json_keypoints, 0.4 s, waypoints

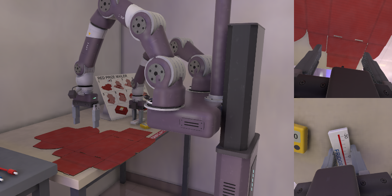R 501 -359 15, -1 0 -100, 100 0 -1, 35. L 430 159 136, -1 1 -100, -100 -1 1, 94. Base. Camera -293 926 435, 49 -85 -18, -87 -50 2
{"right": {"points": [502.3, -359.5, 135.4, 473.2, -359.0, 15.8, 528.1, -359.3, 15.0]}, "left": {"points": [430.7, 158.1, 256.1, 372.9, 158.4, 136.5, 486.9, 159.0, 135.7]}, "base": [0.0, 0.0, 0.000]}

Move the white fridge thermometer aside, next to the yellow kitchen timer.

{"right": {"points": [500.8, -360.2, 133.5, 464.0, -359.1, 13.7, 535.9, -359.4, 13.2]}, "left": {"points": [430.9, 158.0, 256.1, 372.9, 158.4, 136.6, 486.9, 158.9, 135.6]}, "base": [-0.1, 0.1, -0.001]}
